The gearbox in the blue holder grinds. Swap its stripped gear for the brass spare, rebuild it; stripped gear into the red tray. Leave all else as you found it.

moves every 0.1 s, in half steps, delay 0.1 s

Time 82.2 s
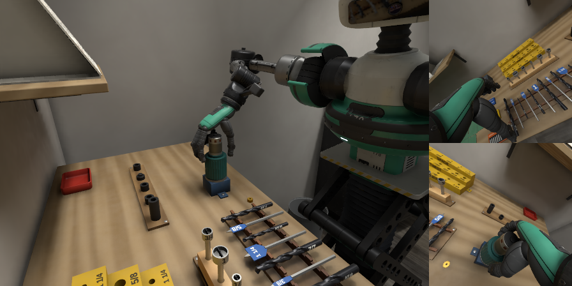C521 R494567406503599488402500478067t515506625i524588626m506588626r490540566l479539559e523514505 L558534294499600501590500544096t515512623i521394624m504394625r487393622l472396602e663508294

R500500500502620500500t500504500i500497500m500495500e432454373
R500500498504620500500t500509500i500491500m500490500
R500498498504604500500t500503500i499500500m500499499e463462386
R502500500504562500500t500511499i499496499m500495498r500500498l500500499
R502500502t502521497i499491499m499489497r500500497l501500497
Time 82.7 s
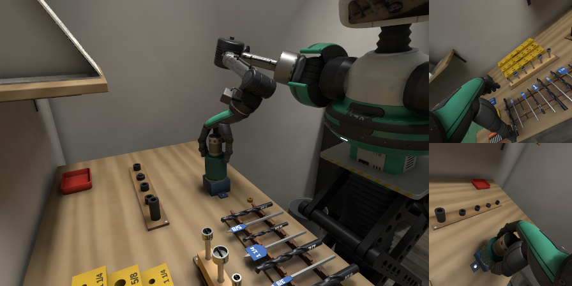C521 R494568405491599490426501567058t515511625i524584626m507584625r490540566l479539559e508505477 L558535294500600501590500544096t515512623i521394624m504394625r487393622l472396602e663508294

Rt502529495i499486499m499486498r500500497
Rm500487498r500500497l501501497
R500498502502498500500t502530494i499485498m500484497r500500497
R500500502500464500500r500500497l500500498
R498500502500418498500r500500497l500500498
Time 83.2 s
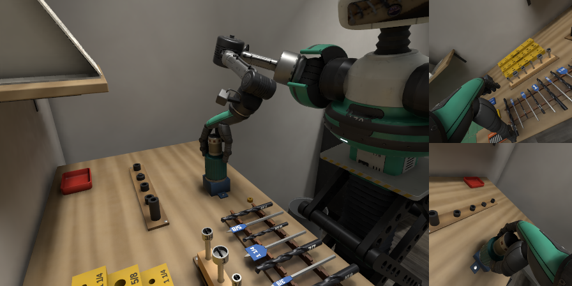C521 R494568405491599491427500569053t515513625i524581625m506581625r490540561l479540555e508503474 L558534294499600501590500544096t515512623i521394624m504394625r487393622l472396602e662508294

R498498502500388498500l500500498e545518615
R500500502500380500500r500501497l500501498
R500500500498382500500
R500500500498384500500
R500498498498390500500r499501499l500501499
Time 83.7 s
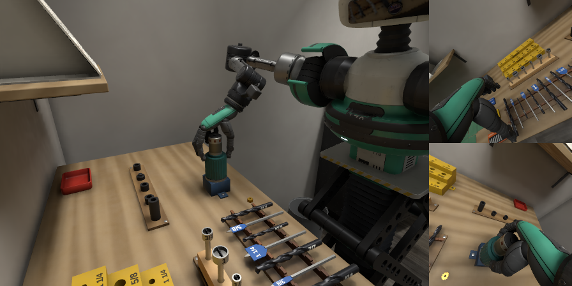C521 R494568405503599489402501480053t515513625i524581625m506581625r490541557l479541552e519510499 L558534294499600501590500544096t515512623i521394624m504394625r487393622l472396602e663508294

R500498498498396500500
R500498498498400498500
R500498498498402500500r500501499l500500499e504502506
R500498498498402500500
R500498498498402500500
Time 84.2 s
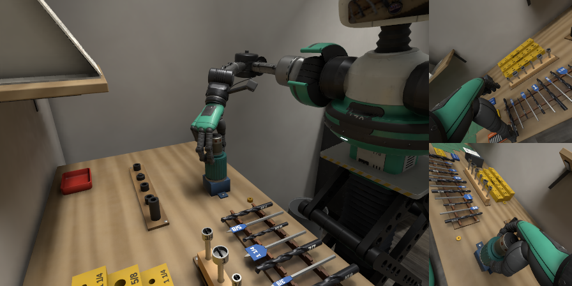C521 R494568405511599495453501412053t515513625i524581625m506581625r490542556l478542551e527517509 L558534294499600501590500544096t515512623i521394624m504394625r487393622l472396602e663508294

R500498498498398500500e459488459
R502498498500392500500
R502498498500386500500e440482422
R502498498498382498500
R502498498498380498500
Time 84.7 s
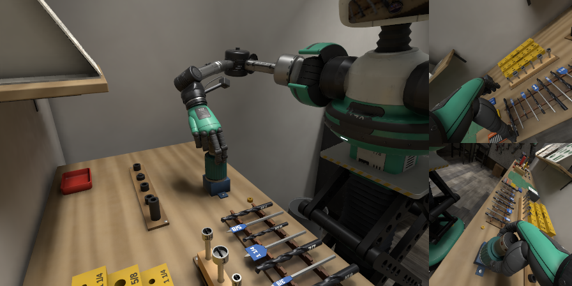C521 R494568405511599506543501410053t515513625i524581625m506581625r490542556l478542551e517514498 L558534294499600501590500544096t515512623i521394624m504394625r487393622l472396602e663507294

R504498498500380500500e450490395
R504498498500380502500
R504498500500380500500
R504498500500380500500e479494413
R504498500500380500500e488484423
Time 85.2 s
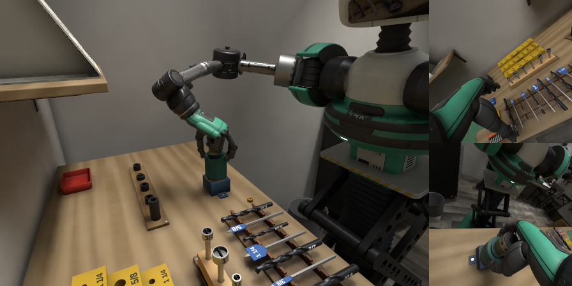C521 R494567405501599512600500491053t515513625i524581625m506581625r490542556l478542551e506512473 L558534294500600501590500544096t515512623i521394624m504394625r487393622l472396602e663507294

R504498500500380502500e497460428
R502498502502404502500t500516498i499493500m500493499e504452450
R502498502502448502500t499500500i500499500m500500501
Rt499499500i500501500m500501500
Rt499499500i500501500m500501500
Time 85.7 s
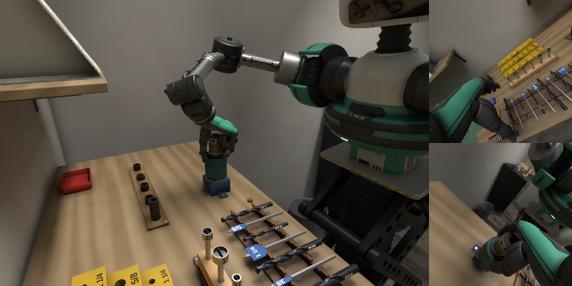C521 R494567405493599509579500561056t516511625i524582626m506582626r490542556l478542551e505505459 L558535294499600501590500544096t515512623i521394624m504394625r487393622l472396602e663508294

R498500502500526500500t499499500i500502500m500502500e500498506
R498500500500570500500t499498500i500503500m500503500
R498500500500606500500t499494500i500505500m500505500r500500503l500499503e504506550
R498500502500618500500t500496500i500503500r500499504
R496498502500620500500r500498507l501498506e514506583
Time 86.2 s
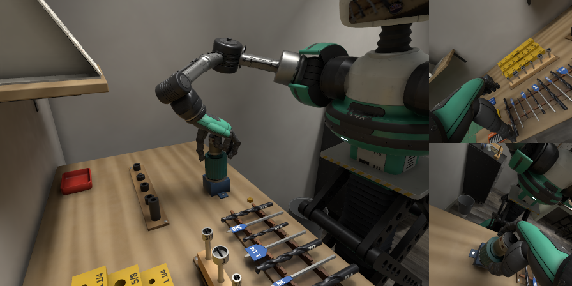C521 R494567405498599512599500515065t515506625i524587626m506586626r490542558l478541552e505506463 L558535294499600501590500544096t515512623i521394624m504394625r487393622l472396602e663508294

R498500502500620500500t500501500i499500500
R498500502500622500500r500500504l500500503e534504604 Le500500500
R500498502500622500500r500500502l500500502
R500498502498620500500r500500502e554504606
R500500504498620500500
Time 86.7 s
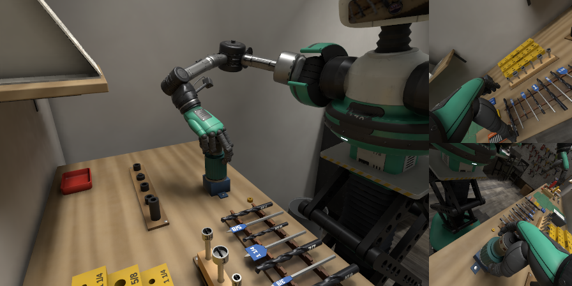C521 R494567405510599509563501422066t515506625i523587626m506588626r490540564l478539558e511507486 L558534294499600501590500544096t515512623i521394624m504394625r487393622l472396602e663507294

R500498502498616500500r500500501l501500501
R500498502498608502500r500500501
R502498502500600502500e546528557
R504500500500596500500
R502500500500594500500e522524526
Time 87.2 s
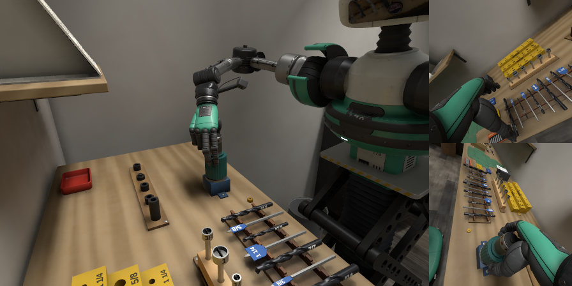C521 R494567406511599498474501404066t515506625i523587626m506588626r490540566l479539559e525512506 L558534294499600501590500544096t515512623i521394624m504394625r487393622l472396602e663508294

R502500500500594500500
R500500502500596500500e494510498
R500498500500600500500
R500500500500610500500
R500498500502616502500
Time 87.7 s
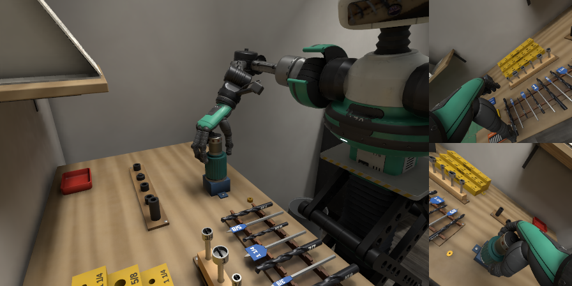C521 R494567405506599489411501455066t515506625i523587626m506588626r490540566l479539559e526515508 L558534294500600501590500544096t515512623i521394624m504394625r487393622l472396602e662508294

R502500500502620502500
R500500500502620500500t500501500i500497500m500497500e432446373
R500500500502622500500t500507500i500492500m500491500
R500500500504610500500t500499500i501500500m500499500
R504500500504570500500t500508500i500497500m500496499r500500499l500500499e476488422
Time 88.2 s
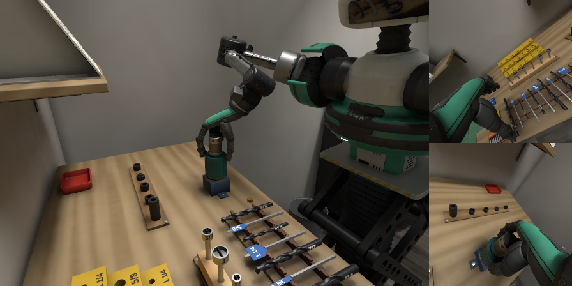C521 R494567405493599488416500554058t515509625i523582626m506582626r490540566l479539559e511504483 L558534294499600501590500544096t515512623i521394624m504394625r487393622l472396602e662508294

R502500500t501518498i499492499m500492498r500500497l500500497
Rt502529495i499485499m500486497
Rt502527495m500486497r500500497l501500497
Rt502529494i499484498m500483496r500500497
R500500502502472498500l501501498
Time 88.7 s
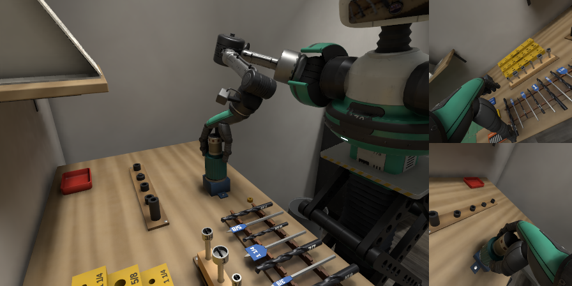C521 R494567405491599491428500570053t516513625i524581626m506582625r490540562l479539556e508502474 L558534294499600501590500544096t515512623i521394624m504394625r487393622l472396602e663508294

R498500502500428498500r500500497l500500498
R498500502498394500500l500500498e541522613
R500500502498382500500r500501497l500500498
R500500500500380500500
R500500500500382500500
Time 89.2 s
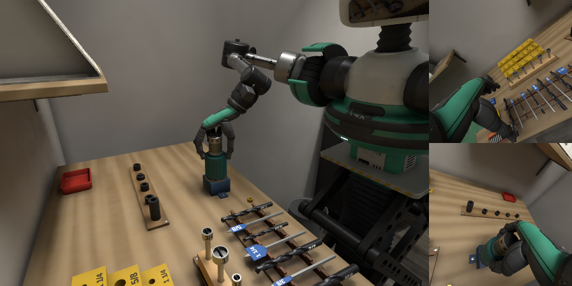C521 R494567405500599488400500505053t516513625i524580625m506581625r490541558l479540553e515506492 L558534294499600501590500544096t515512623i521394624m504394625r487393622l472396602e663507294

R500498500498388500500m500485497r500501498l500501499
R500498500498398500500
R500500498498402498500
R500498498498404498500i498485498m499484496r499501499l500501499e511502509 Le498500500
R500498498498404498500
